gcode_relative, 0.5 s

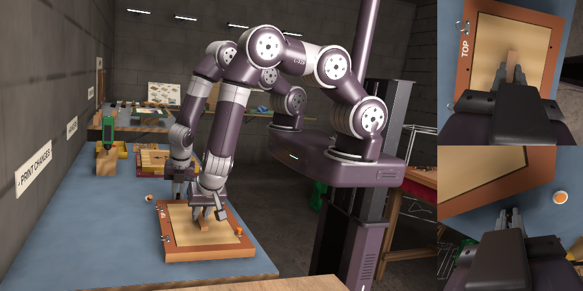R 445 -127 902, -5 -25 -97, 98 -18 -1, 13. L 410 60 921, 0 -53 -85, -100 0 0, 19. Base. Camera 604 846 1310, -27 -94 -22, -96 26 10

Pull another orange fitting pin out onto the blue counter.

T1 G91 G1 X0.2 Y0.0 Z-0.4 A-0.2 B-0.1 C0.0 S28.3
T2 G91 G1 X0.0 Y0.0 Z0.0 A0.0 B0.0 C0.0 S0.0
